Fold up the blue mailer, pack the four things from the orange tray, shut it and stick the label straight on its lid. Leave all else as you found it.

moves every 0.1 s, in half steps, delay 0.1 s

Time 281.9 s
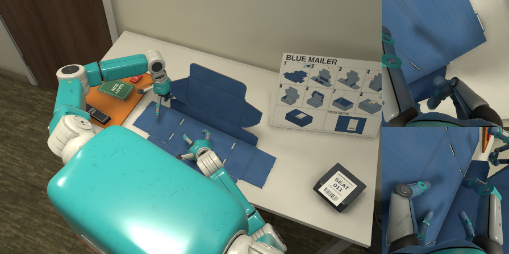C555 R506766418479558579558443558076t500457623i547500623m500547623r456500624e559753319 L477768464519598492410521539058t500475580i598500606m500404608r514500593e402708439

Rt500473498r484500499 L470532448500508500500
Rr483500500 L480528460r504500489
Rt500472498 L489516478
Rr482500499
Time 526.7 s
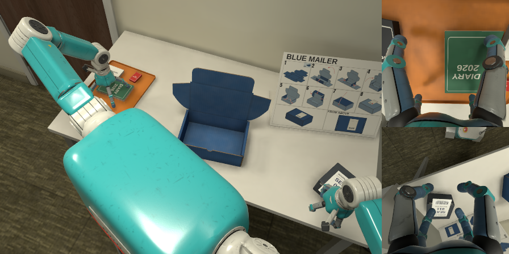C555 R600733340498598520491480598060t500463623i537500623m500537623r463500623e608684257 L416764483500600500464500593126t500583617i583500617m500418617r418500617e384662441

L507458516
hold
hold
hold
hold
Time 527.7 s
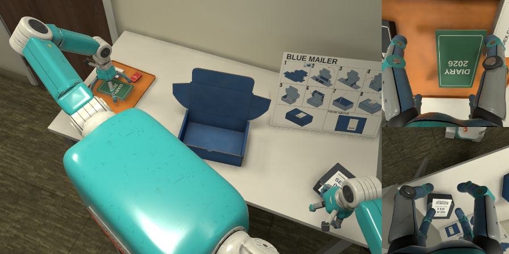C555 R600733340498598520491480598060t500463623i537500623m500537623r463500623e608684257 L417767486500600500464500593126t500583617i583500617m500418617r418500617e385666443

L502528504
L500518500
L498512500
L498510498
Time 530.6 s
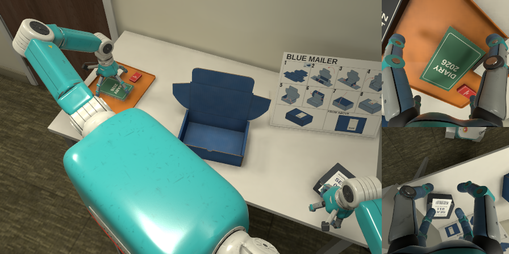C555 R600733340498598520491480598060t500463623i537500623m500537623r463500623e608684257 L419764490500600500416500554126t500585615i585500616m500415616r415500616e385667443

L504504508500468500500
L502502504500480500500
hold
hold
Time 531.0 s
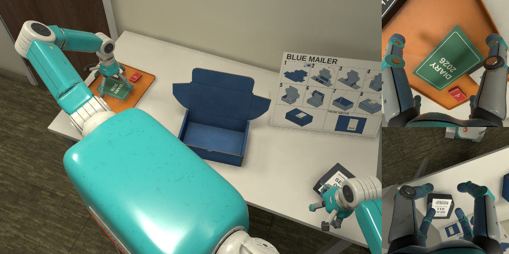C555 R600733340498598520491480598060t500463623i537500623m500537623r463500623e608684257 L419765491500600500409500541126t500585615i585500616m500415616r415500616e385669444

L498518500
L498538500e506524510
L500542500
L502532500
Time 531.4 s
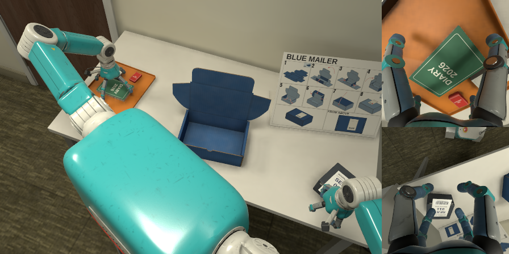C555 R600733340498598520491480598060t500463623i537500623m500537623r463500623e608685257 L419771492500600500409500541126t500585615i585500616m500415616r415500616e386673446

L498526498
L498518498
L500508498
hold
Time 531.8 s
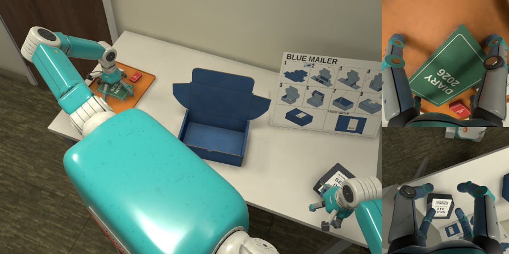C555 R600733340498598520491480598060t500463623i537500623m500537623r463500623e608684257 L419776491500600500409500541126t500585615i585500616m500415616r415500616e386676447

hold
L498500500t500499501
Lt500495503i494500504m500505503r505500503
L500496500t500494504i493500505
L500494500m500505504
L500492500t500495503i491500504m500505503r505500503
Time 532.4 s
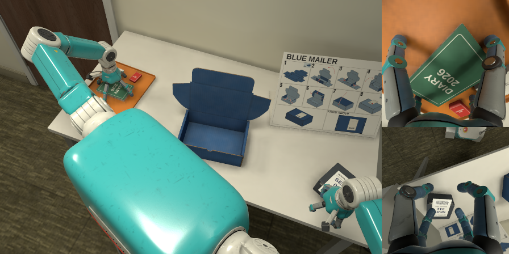C555 R600733340498598520491480598060t500463623i537500623m500537623r463500623e608684257 L419775491500600500409500541126t500581618i581500619m500419618r419500618e386676446

L500490498t500495503i490500505m500505503r505500503
L500490498i491500504m500507504
L500490500t500497502i495500502r504500502
Lt500497502i495500501m500505503r504500503
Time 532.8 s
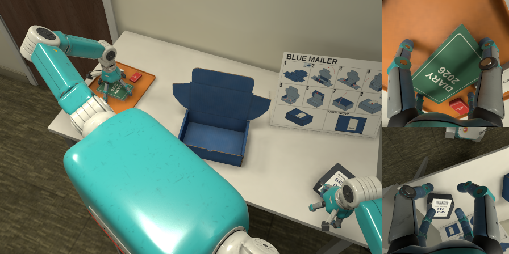C555 R600733340498598520491480598060t500463623i537500623m500537623r463500623e608685257 L419774491500600500409500541126t500577621i573500623m500424621r423500620e386674446

Lt500501499i494500500m500501500
Li495500500r504500502
Li495500500r507500501
L498498500i495500500r507500501
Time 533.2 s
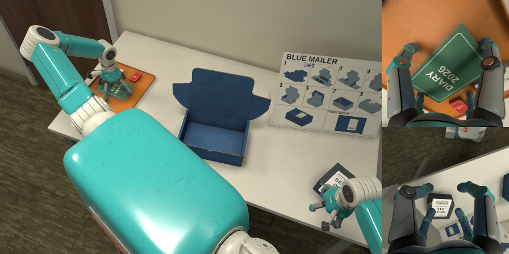C555 R600733340498598520491480598060t500463623i537500623m500537623r463500623e608685257 L419773491500600500409500541126t500578620i565500623m500424621r430500623e386674446

Li495500500r505500500
Li496500500r505500500
Li496500500m500499500r504500500
Li496500500r504500500
Li495500500r504500500
Li495500500m500501500r504500500
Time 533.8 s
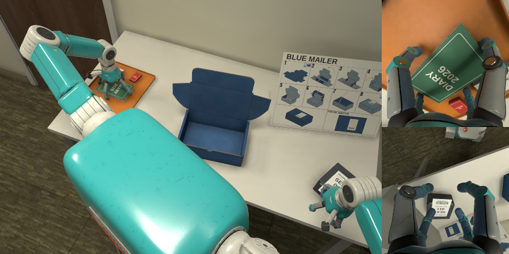C555 R600733340498598520491480598060t500463623i537500623m500537624r463500623e608685257 L419773491500600500409500541126t500578620i557500623m500423621r438500623e386674446

Li495500500m500501500r504500500
Li495500500r504500500
Li495500500r504500500
Li495500500r504500500
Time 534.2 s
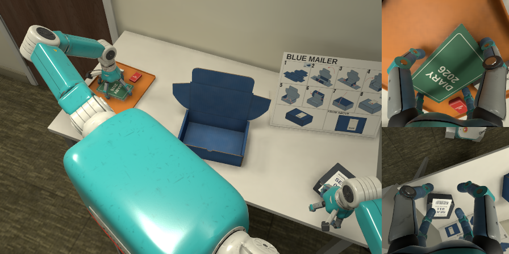C555 R600733340498598520491480598060t500463623i537500623m500537623r463500623e608684257 L419773491500600500409500541126t500578620i553500623m500424621r442500623e386674446

Li495500500r504500500
Li495500500r504500500
Li495500500r504500500
Li495500500r505500500
Li501500500r505500500
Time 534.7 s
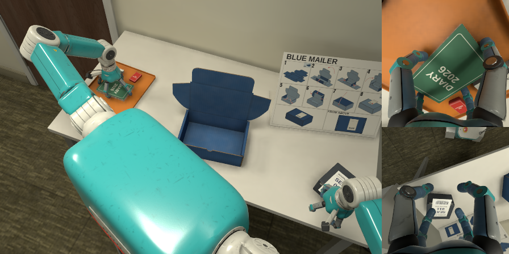C555 R600733340498598520491480598060t500463623i537500623m500537623r463500623e608684257 L419773491500600500409500541126t500577620i548500623m500424621r447500623e386674446

Lt500490504i494500500m500505502r506500500
Lt500477506i480500497m500520506r520500499
L500496498t500468506i467500492m500535507r533500495
L500486498t500466505i463500489m500541506r538500492
L500474500t500468505m500542506
L500466500
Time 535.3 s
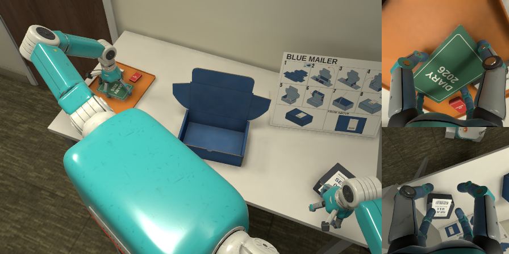C555 R600733340498598520491480598060t500463623i537500623m500537623r463500623e608685257 L419771491500600500409500541126t500574621i546500623m500425622r449500623e386673446

L500464500m500541506
L500466500
L498468500
L498480498
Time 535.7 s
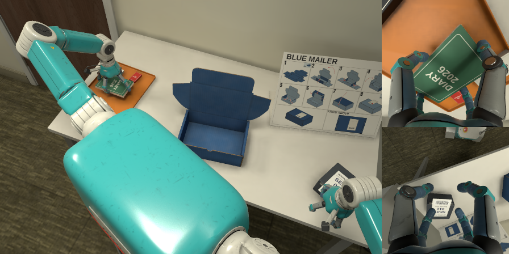C555 R600733340498598520491480598060t500463623i537500623m500537623r463500623e608685257 L419765491500600500409500541126t500574621i546500623m500425622r449500623e385668444

hold
L500496500
hold
L504496494t500469505i464499490r537499492
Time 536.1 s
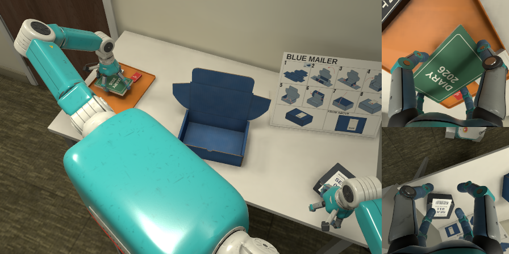C555 R600733340498598520491480598060t500463623i537500623m500537623r463500623e608685257 L419764491500600500409500541126t500574621i546500623m500425622r449500623e385667444

L525486465494498502500i464499490r537499492
L549476434490496504500i464498490r537498492
L559470418488494504500i464498490r537498492
L559470414488494504500i464498490r537498492
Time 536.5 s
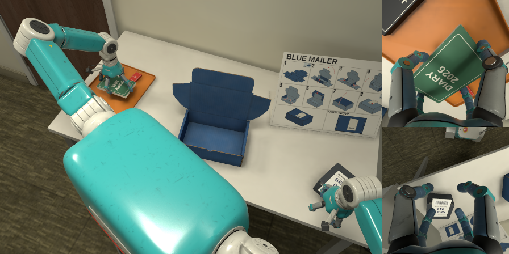C555 R600733340498598520491480598060t500463623i537500623m500537623r463500623e608685257 L426761482498600495408500539126t500574621i546500623m500425622r449500623e386665443

L559470416488496504500i464498490r537498492
L559472416488496504500i464498490r537498492
L561472416486496503500i464498490r537498492
L563472418486496503500i464498490r537498492
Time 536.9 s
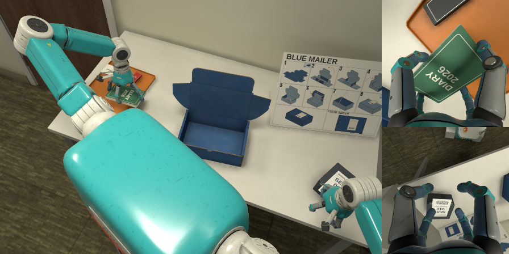C555 R600733340498598520491480598060t500463623i537500623m500537623r463500623e608685257 L441754461496599485406501535126t500574621i546500623m500425622r449500623e387665444

L567474421488496508500i464498490r537498492
L571476425490496512500i464498490r537497492
L575478429489496516500i464497490r537497492
L579480431491496518500t500470505i464497490r537497492e574584553
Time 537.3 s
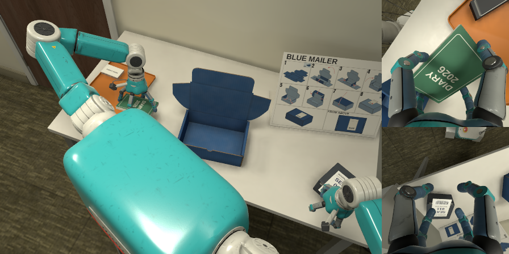C555 R600733340498598520491480598060t500463623i537500623m500537623r463500623e608684257 L454750447490597478405498532126t500574621i546500623m500426622r449500623e394678452

L585484435493496516500i464497490r537497492e594576552
L588486441498496512500i464497490m499541506r537497492
L594488450502496506500i464497490r537497492
L598490462508496498500i464497490r537497492
